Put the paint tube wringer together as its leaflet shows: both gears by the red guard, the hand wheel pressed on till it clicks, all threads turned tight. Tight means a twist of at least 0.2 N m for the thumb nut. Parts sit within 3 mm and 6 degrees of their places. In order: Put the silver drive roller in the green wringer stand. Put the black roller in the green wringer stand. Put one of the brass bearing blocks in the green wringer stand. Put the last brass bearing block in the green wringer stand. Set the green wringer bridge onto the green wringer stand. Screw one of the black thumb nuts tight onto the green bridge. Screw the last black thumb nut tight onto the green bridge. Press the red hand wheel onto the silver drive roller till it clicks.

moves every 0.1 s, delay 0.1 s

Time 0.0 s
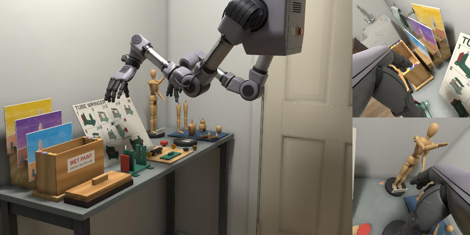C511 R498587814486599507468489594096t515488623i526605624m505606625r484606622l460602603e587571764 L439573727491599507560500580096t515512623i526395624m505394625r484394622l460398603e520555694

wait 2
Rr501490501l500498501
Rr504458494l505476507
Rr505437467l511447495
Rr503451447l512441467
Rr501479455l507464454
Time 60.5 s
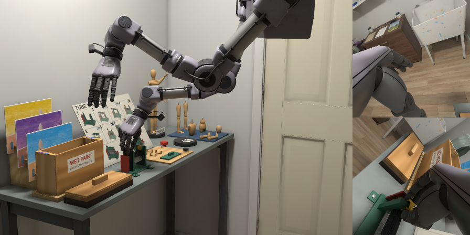C511 R453625704480597514449502414016t515530624i522561625m505561625r488542556l472539551e548555709 L440557604488599501511500599096t515512623i526395624m505394625r484394622l460398603e526539617

hold
R500502500
hold
hold
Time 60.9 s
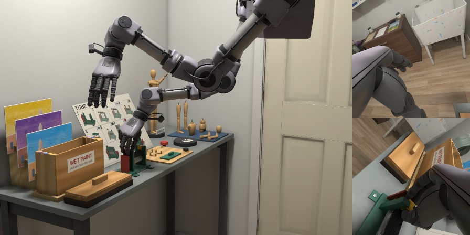C511 R453626704480597514449502414016t515530624i522561625m505561625r488542556l472539551e548554709 L440557604488599501512500599096t515512623i526395624m505394625r484394622l460398603e526539617

Rt502511497i499493498m500496499l500501500
Rt501504499i500498499m500499499
Rt500499500i500501500m500501500l500499500
Rl500499500
Rt500499500i500501500m500501500
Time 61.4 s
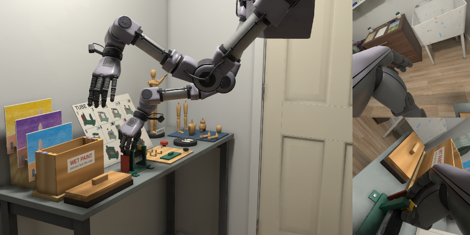C511 R453626704480597514449502414019t515528624i522562626m505562625r488542556l473539551e548554709 L440557604488599501511500599096t515512623i526395624m505394625r484394622l460398603e526539617

Ri500501500m500501500
Rt500497500i500503500m500503500
Rt500495500i501507500m500505500r500499503l500499502
Rt500497500m500505500r500499505l500499505
Ri501506500r500498506
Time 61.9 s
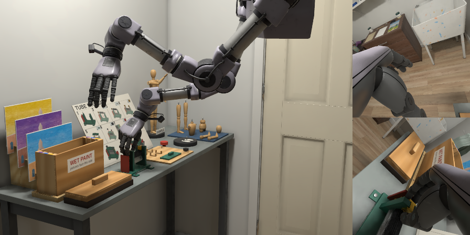C511 R453627704480597514449502414026t515524624i522565625m505567625r488542558l473538552e548554709 L440557604488599501512500599096t515512623i526395624m505394625r484394622l460398603e526539617

R500497500t500501500i501506500r500499505l500499505
R503482503499503499500i501507501r500499504
R508466509497507499500r500500503l500500503
R518459521495515499500i500500501
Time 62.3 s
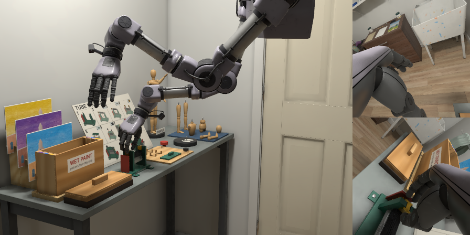C511 R454622705481597514447502415030t515524624i523571625m505569625r489540565l473537558e549555710 L440557604488599501511500599096t515512623i526395624m505394625r484394622l460398603e526539616

R528463532492523498500i500497500
R536478540489530497500
R540493544487535497500
R542505546486538496500
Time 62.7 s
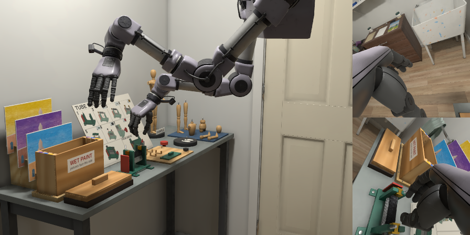C511 R466609718487599507421494439029t515525624i522569626m505569625r489540566l473538560e566559718 L440557604488599502512500599096t515512623i526395624m505394625r484394622l460398603e526539616

R542510547486538497500
R541515547487538497500
R539518547487537497500
R535524547487535497500
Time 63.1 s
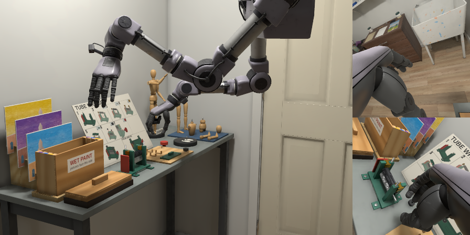C511 R483614737492599492401492491029t515525624i522569625m505569625r489540566l473538560e588556733 L440557604488599502512500599096t515512623i526395624m505394625r484394622l460398603e526539616

R532529547488533497500
R528533545490531498500
R524533541491528498500
R515523528495518498500
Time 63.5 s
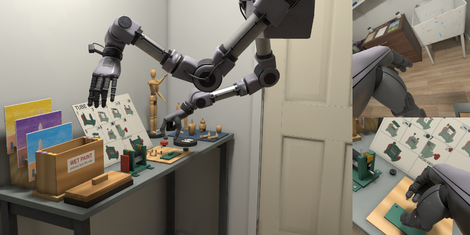C511 R496626755489597479408498538029t515525624i522569625m505569625r489540566l473538560e599551743 L440557604488599502512500599096t515512623i526395624m505394625r484394622l460398603e526539616

R506510512499508499500
hold
hold
R500500500500500500500
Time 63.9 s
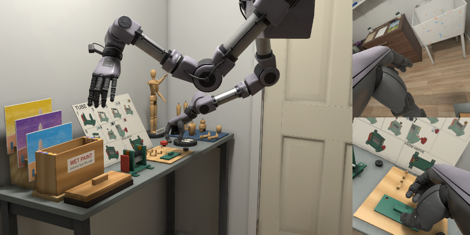C511 R499630760488597477413500548029t515525624i522569625m505569625r489540566l473538560e599550744 L440557604488599501511500599096t515512623i526395624m505394625r484394622l460398603e526539616

hold
hold
R495515501
R490528501500501500500
R490531498
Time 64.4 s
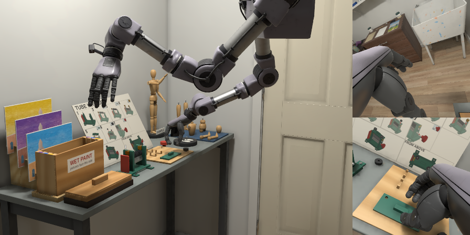C511 R498634761488597477413500549029t515525624i522569625m505569625r489540566l473538560e598551743 L440557604488599501512500599096t515512623i526395624m505394625r484394622l460398603e526539617

R494524497
R498515498
hold
hold
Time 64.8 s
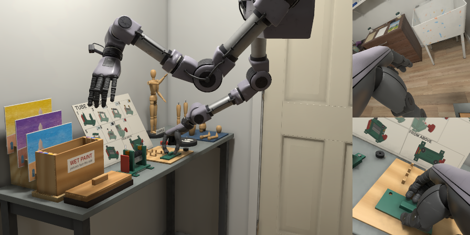C511 R495642760487596477413500549029t515525624i522569625m505569625r489540566l473538560e590554738 L440557604488599501511500599096t515512623i526395624m505394625r484394622l460398603e526539617

hold
Rt500501500i500498500m500499500
Rt500505500i499494500m500496500
hold
Rt500504500i499494500m500496500
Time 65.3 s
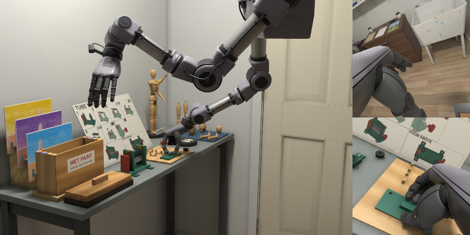C511 R495642760487597477413500549026t515526624i522567626m505567625r489540566l473538560e590555738 L440557604488599501512500599096t515512623i526395624m505394625r484394622l460398603e526539617

Rt500504500i499494500m500496500
Rt500504500i499494499m500496500
Rt500504500i499494499m500496500
Rt500504500i500498500m500496500
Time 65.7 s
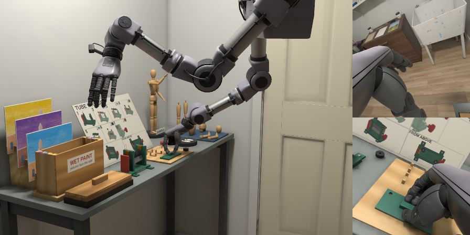C511 R495642760487597477413500549014t515532624i521559626m505562625r489540566l473538560e590555738 L440557604488599501511500599096t515512623i526395624m505394625r484394622l460398603e526539617

Rt500502500i500501500m500496500
Rt500499500m500496500
Rt500501500i500499500m500501500
Rt501510497i500494498m500497498r500500499l500500499
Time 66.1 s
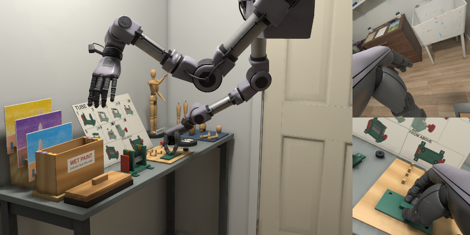C511 R495642760487597477413500549011t515533625i521559625m505558625r489540566l473538560e590555738 L440557604488599501511500599096t515512623i526395624m505394625r484394622l460398603e526539617

Rt502518494i499491497m500494497r500500497l500500497
Rt503522492i499489496m500490496
R500498500i499489496m500491496r500500497l500500498
R499489499r500500497l500500498
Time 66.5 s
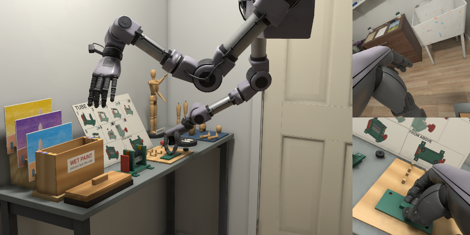C511 R495642760487597477413500549007t515535624i521557625m505557625r489540563l473538557e590555738 L440557604488599501511500599096t515512623i526395624m505394625r484394622l460398603e526539617

R497477497l500500498
R489467487t502520492r500500497l500500498
R479459476
R474457469500499500500r500501497l500501498
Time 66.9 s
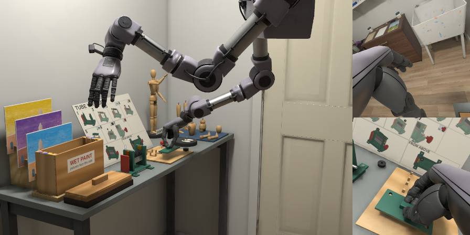C511 R492632756487597478413500549007t515536624i521557625m505557625r489540559l473538554e593554739 L440557604488599501512500599096t515512623i526395624m505394625r484394622l460398603e526539617

R472457468
R472460467
R470463464499499500500r500501499l500501498
R467472460
